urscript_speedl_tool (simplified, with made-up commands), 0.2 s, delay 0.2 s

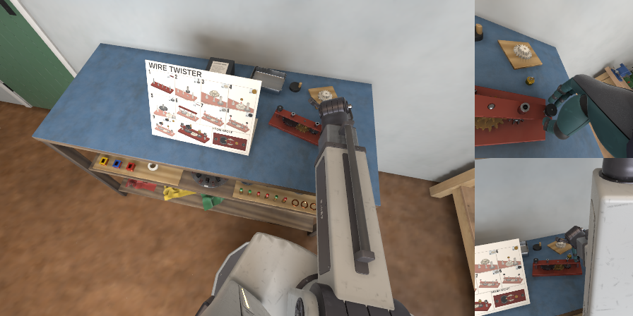R 368 742 511, -2 100 0, 82 2 57, 30, tips 16 25 122, 24 70 123, 6 70 123, -9 32 79, -18 32 70. Base. Head 34 63. Camera 1663, 0 89 45, 100 0 0

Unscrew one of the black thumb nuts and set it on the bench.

speedl(in_tool([0.000, -0.004, -0.002, 0.01, 0.03, 2.22]), a=5)
rq_move(174)
set_thumb([0.000, 0.000, 0.000])
set_index([0.000, 0.000, 0.000])
set_middle([0.000, 0.000, 0.000])
set_ring([0.000, 0.000, 0.000])
set_little([0.000, 0.000, 0.000])
set_base([0.000, 0.000, 0.00])
set_head([0.00, 0.00])
